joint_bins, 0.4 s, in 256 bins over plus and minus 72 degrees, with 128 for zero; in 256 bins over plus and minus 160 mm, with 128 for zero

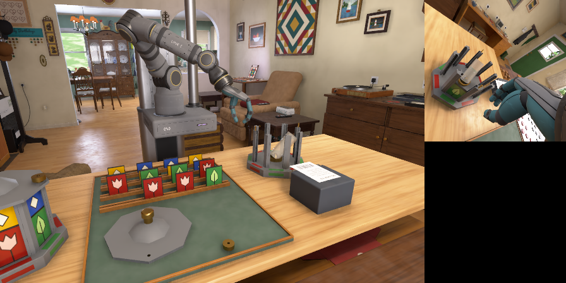R joints -120 -43 -96 123 -66 25 17, 463 145 186, 8 -2 -100, 71 70 4, 18, tips 13 24 104, 17 54 105, 3 55 105. Torso joints 582. Base. Camera 1179 -257 381, -88 36 -32, 39 92 -2

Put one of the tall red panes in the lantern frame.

148 122 123 127 127 126 122 55 128 128 128 128 128 128 128 128 128 128 128 128 128
